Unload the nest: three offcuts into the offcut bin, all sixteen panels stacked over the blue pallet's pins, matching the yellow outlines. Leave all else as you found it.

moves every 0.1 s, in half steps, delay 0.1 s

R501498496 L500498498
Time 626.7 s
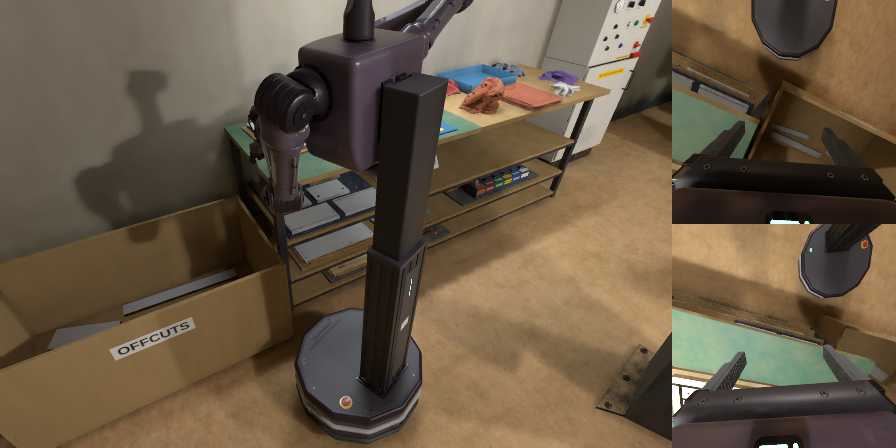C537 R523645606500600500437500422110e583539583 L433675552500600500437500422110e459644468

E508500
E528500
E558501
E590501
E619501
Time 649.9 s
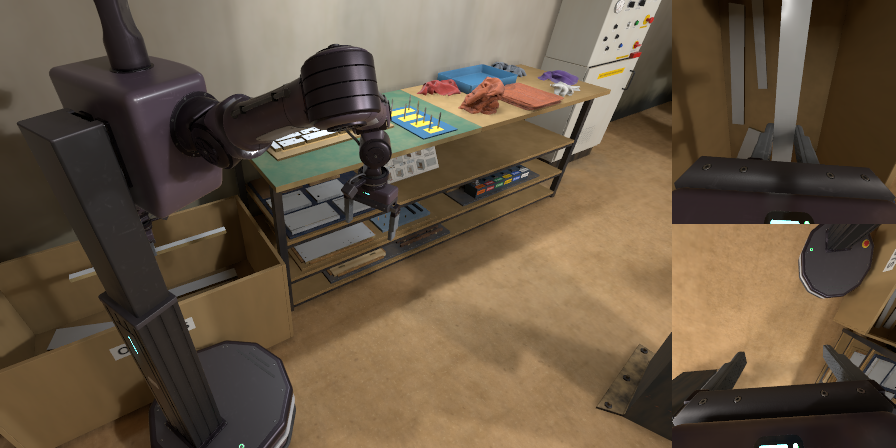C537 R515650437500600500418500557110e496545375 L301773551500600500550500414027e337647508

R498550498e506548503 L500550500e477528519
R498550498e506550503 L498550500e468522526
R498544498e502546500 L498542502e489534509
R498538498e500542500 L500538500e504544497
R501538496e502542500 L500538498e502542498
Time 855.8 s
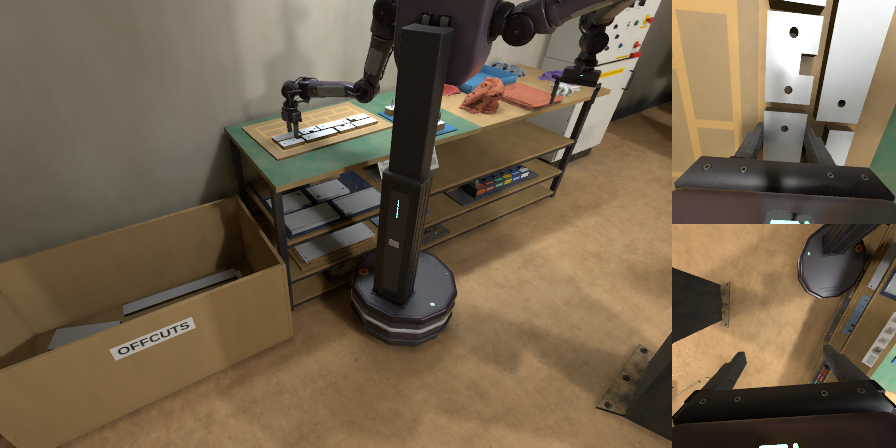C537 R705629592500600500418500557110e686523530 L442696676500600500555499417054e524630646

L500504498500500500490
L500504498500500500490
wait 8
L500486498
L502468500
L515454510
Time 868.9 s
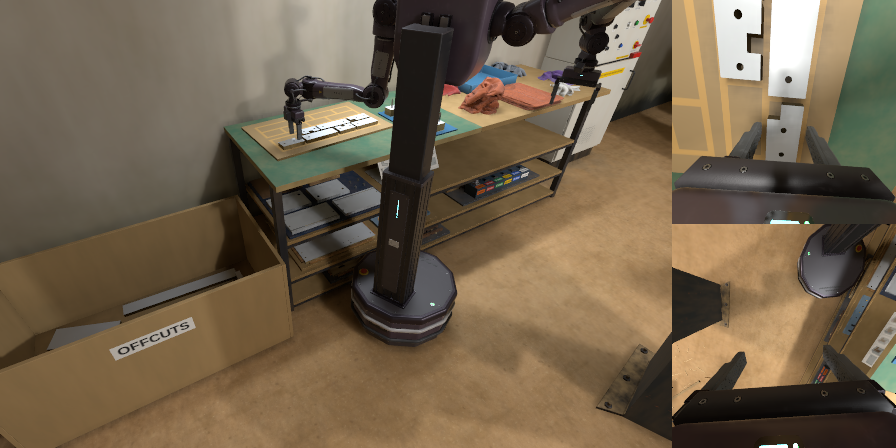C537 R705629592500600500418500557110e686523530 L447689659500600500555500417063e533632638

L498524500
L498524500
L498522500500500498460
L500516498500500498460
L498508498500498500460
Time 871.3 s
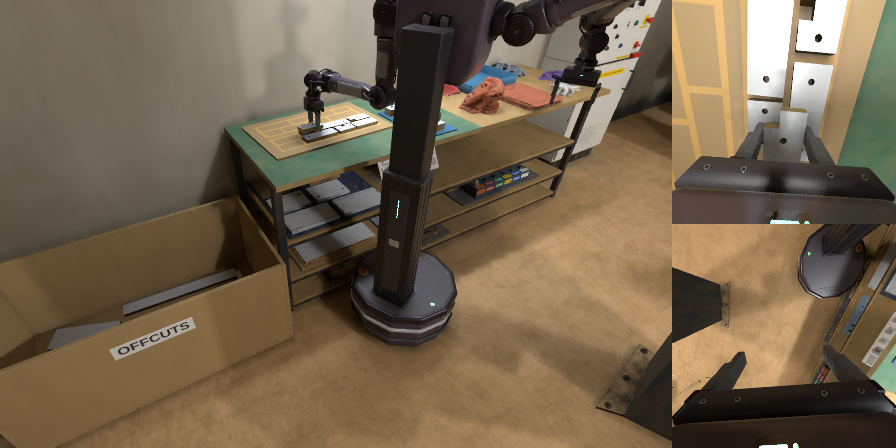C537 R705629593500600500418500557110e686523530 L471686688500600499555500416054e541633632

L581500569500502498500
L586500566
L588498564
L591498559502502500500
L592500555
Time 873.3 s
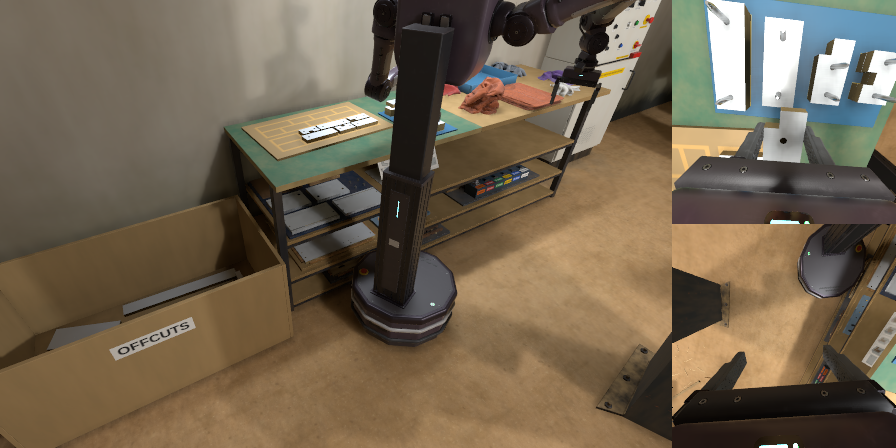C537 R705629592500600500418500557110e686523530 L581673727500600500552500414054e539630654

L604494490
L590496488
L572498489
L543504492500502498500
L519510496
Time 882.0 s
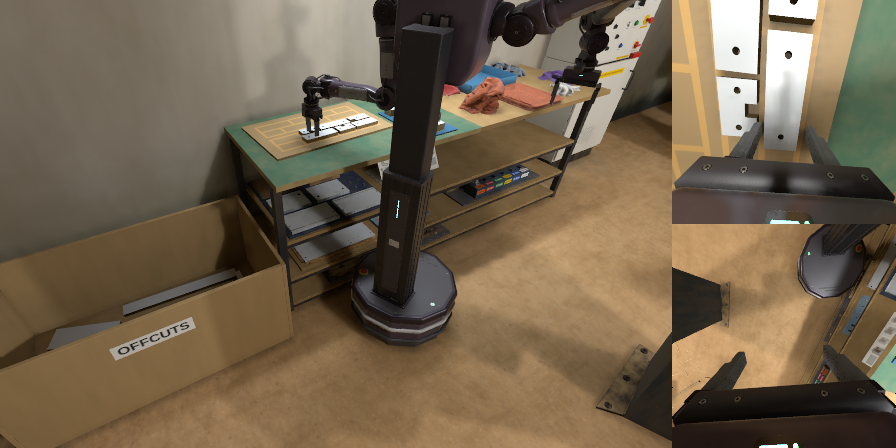C537 R705629592500600500418500557110e686523530 L466690671500600500556500417063e545633632

L498512500
L498516500
L498518498
L498518498
L498514500
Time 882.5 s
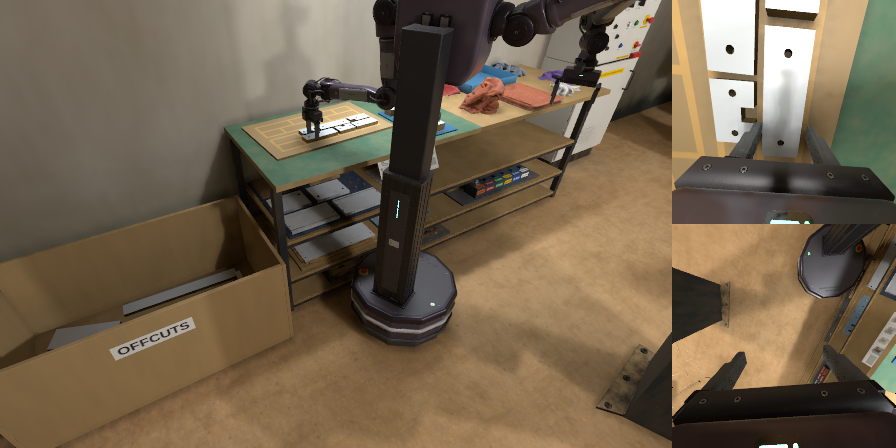C537 R705629592500600500418500557110e686523530 L466694671500600500555500416063e546633633

L498512500
L498508500
L498504500
hold
hold
L500500498500500500460
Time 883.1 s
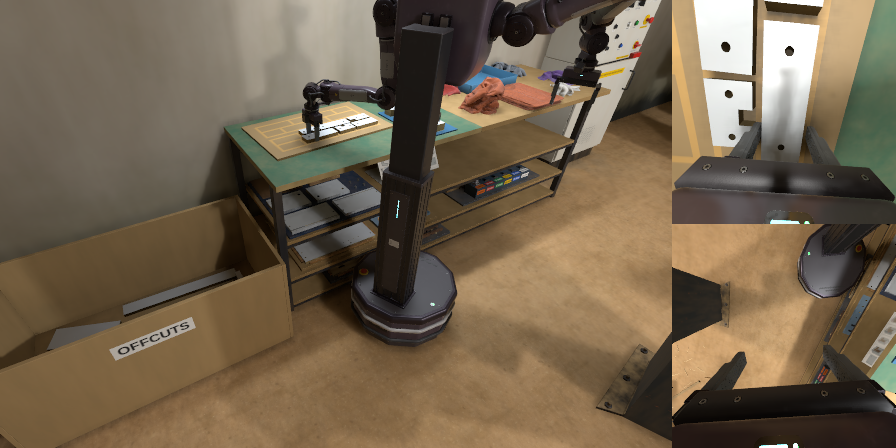C537 R705629592500600500418500557110e686523530 L466696671500600500555500416063e546633634

L500500498500500500460
L498500498500500500460
hold
hold
L498500500500500500490
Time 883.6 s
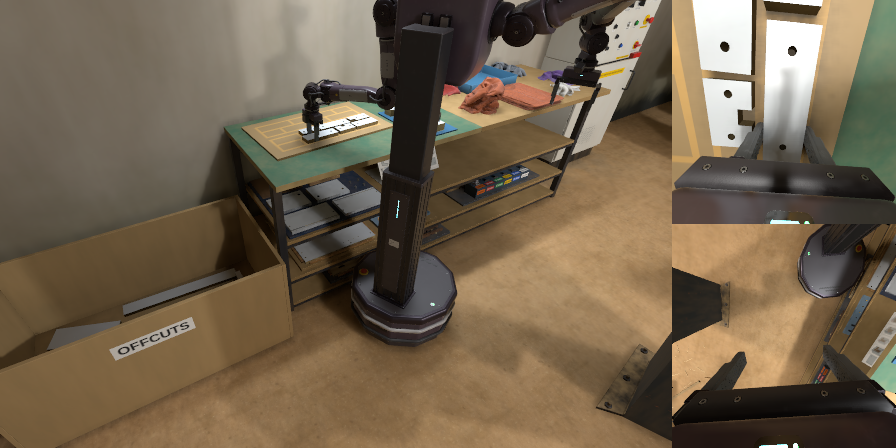C537 R705629592500600500418500557110e686523530 L466696671500600500555500416054e546633634

L498500500500500498490
L498500500500500498490
hold
hold
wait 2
L500484500
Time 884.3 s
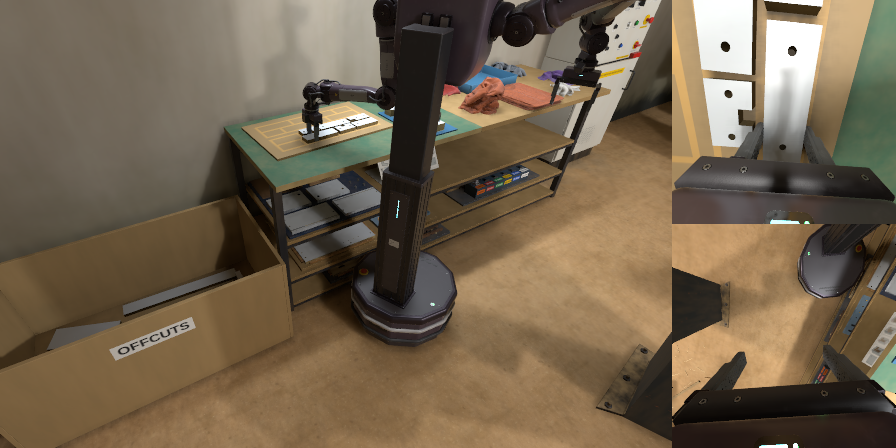C537 R705629592500600500418500557110e686523530 L466696671500600500555500416054e546633634

L500468502
L504456513
L514454528500500500500
L531468555
L546488577
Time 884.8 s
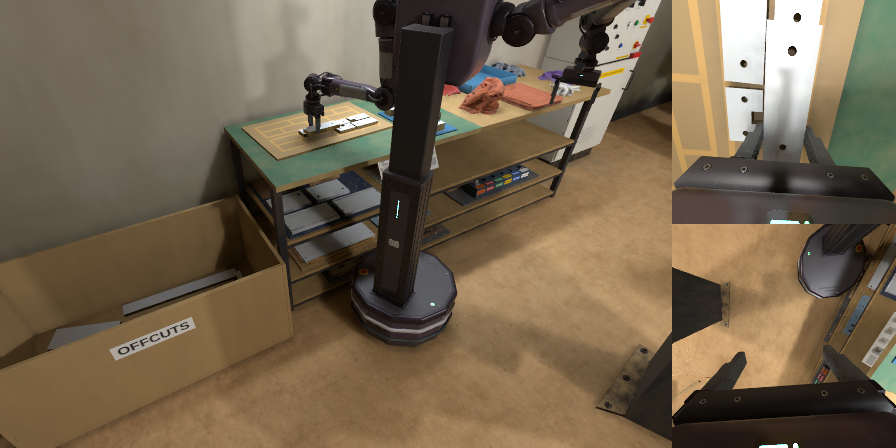C537 R705629592500600500418500557110e686523530 L469686678500600500555500416054e544633630

L557498586500502500500
L562500583
L568500578502502498500
L571500574502502498500
L575498571
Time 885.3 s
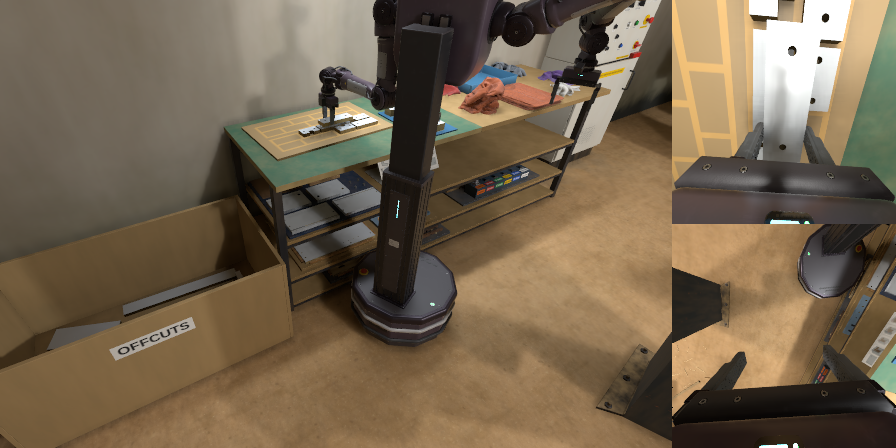C537 R705629593500600500418500557110e686523530 L488686701500600500553500416054e540633630

L578498569500502498500
L580494567
L580488565
L579476561
L579466557500502500500
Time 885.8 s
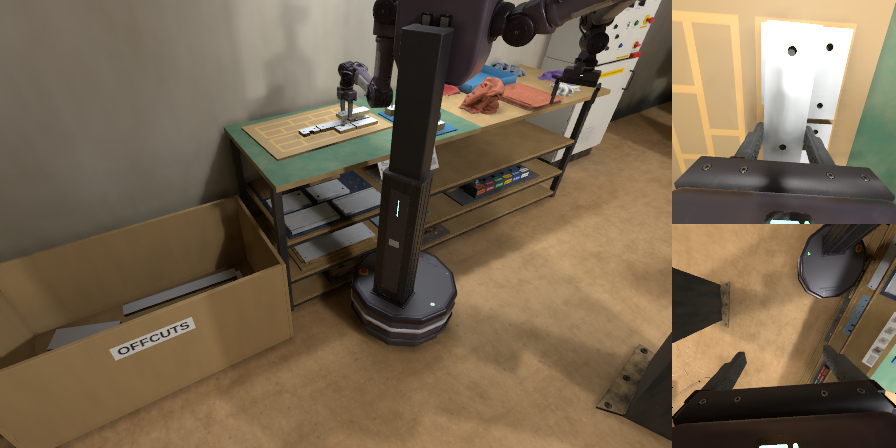C537 R705629593500600500418500557110e686523530 L510684719500600499553500415054e535633636

L580460553e486498532
L580460553e493496539
L582462553e496494548
L584468554502502498500e501494555
L586476554
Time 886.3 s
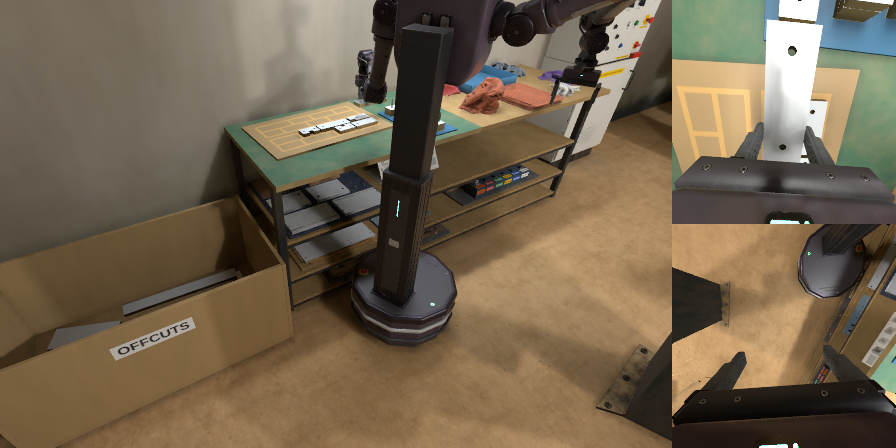C537 R705629592500600500418500557110e686523530 L533674734499600499552500414054e532631647

L588486552
L590492550
L590494550
L590494550500502498500
L586496548
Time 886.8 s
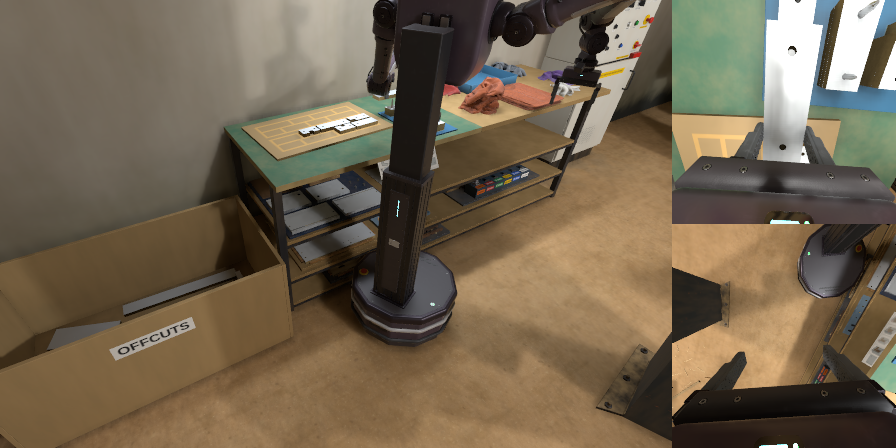C537 R705629593500600500418500557110e686523530 L558672748500600499551499414054e541628663

L573496540
L555498530
L532506516
L513512506
L502508500
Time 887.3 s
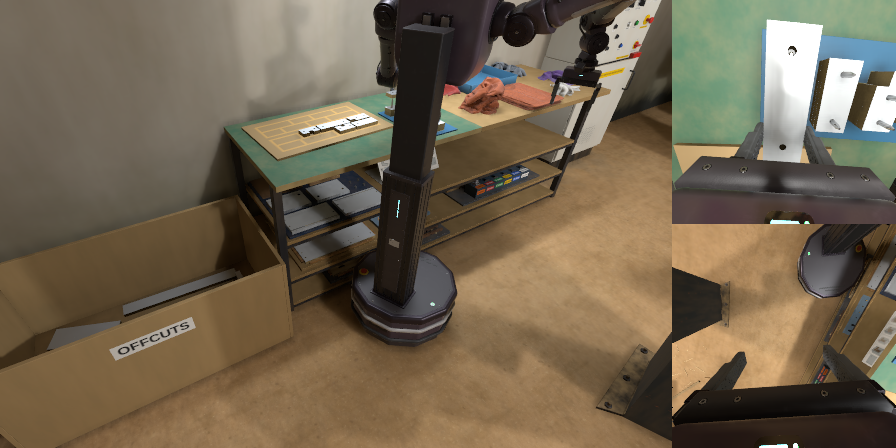C537 R705629593500600500418500557110e686523530 L571674756500600499551499414054e549624671

L498504500
hold
hold
hold
L498498498
hold
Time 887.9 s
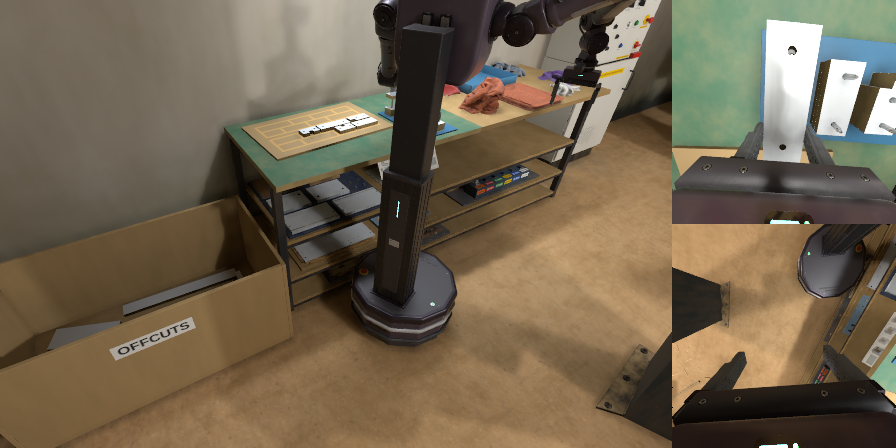C537 R705629592500600500418500557110e686523530 L571674756500600499551500414054e549624671

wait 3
L496500497
L497504496
L497512496
L498518498
L498520498
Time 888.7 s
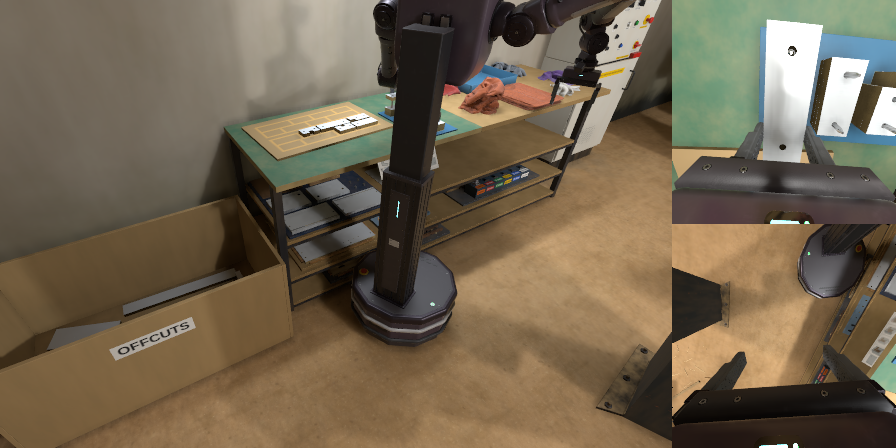C537 R705629592500600500418500557110e686523530 L571677755500600499551499414054e550624670

L498524500
L498538500
L498548498
L496536497
L496518499502500500510
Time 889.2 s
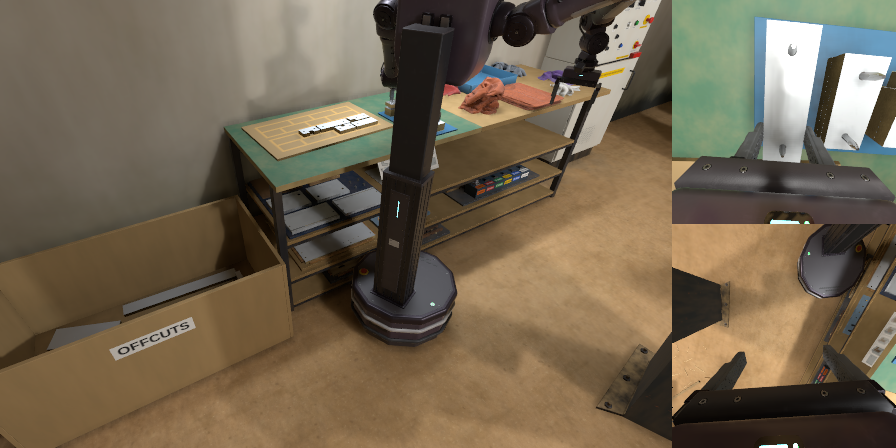C537 R705629593500600500418500557110e686523530 L571687755500600499551499414054e554624669

L498506498502500500509
L498502498
hold
hold
hold
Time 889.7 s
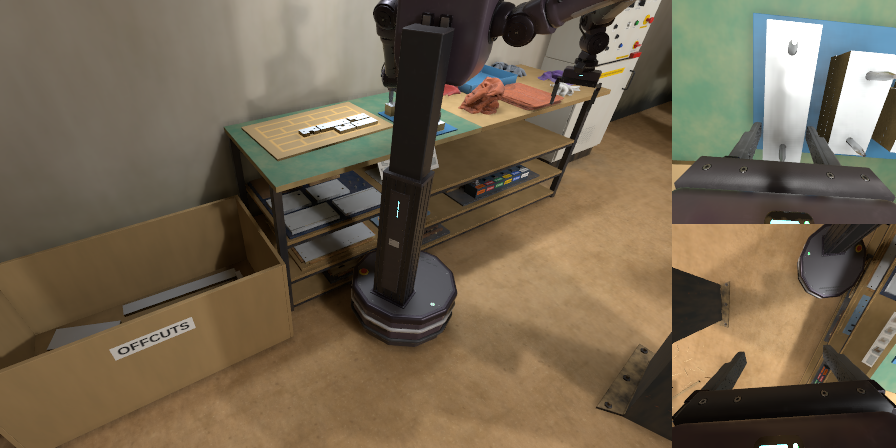C537 R705629592500600500418500557110e686523530 L571688755500600500551500414063e554624669

hold
hold
L498482498
L496464497
L485444492
L472434484
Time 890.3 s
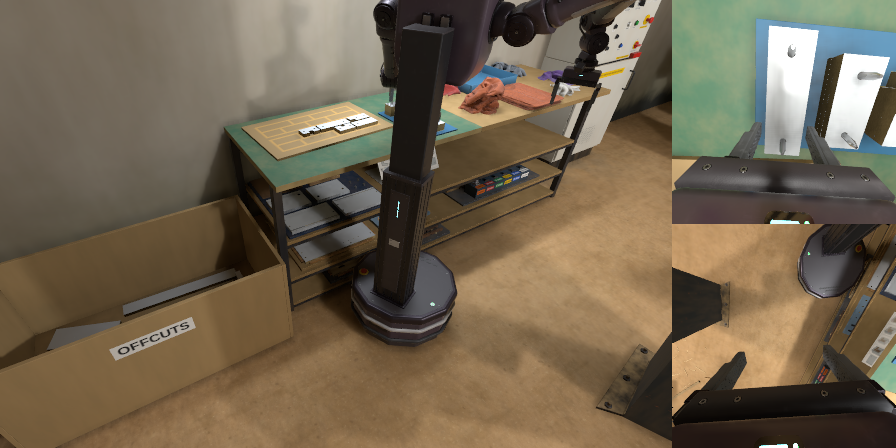C537 R705629593500600500418500557110e686523530 L570681754500600500551500414063e551625668

L446454469
L422484453
L410512448
L408526447
L412534448498498500500
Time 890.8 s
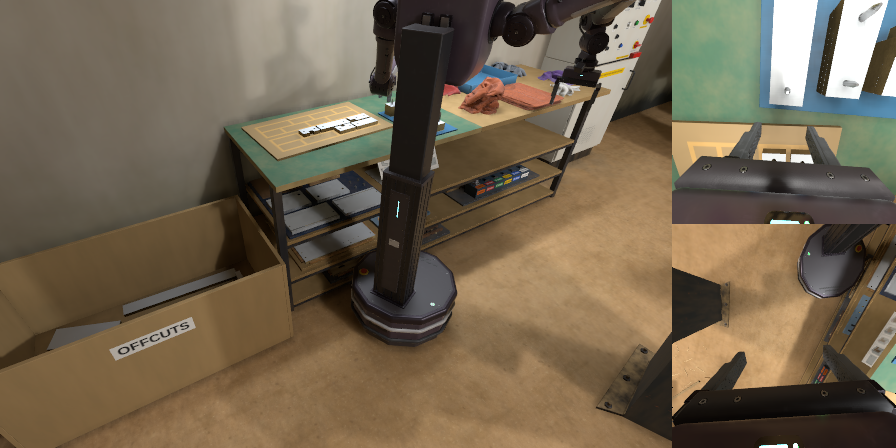C537 R705629592500600500418500557110e686523530 L551678743500600500551500414063e539630656

L414538450
L412536448
L410530446
L408520445
L406512447
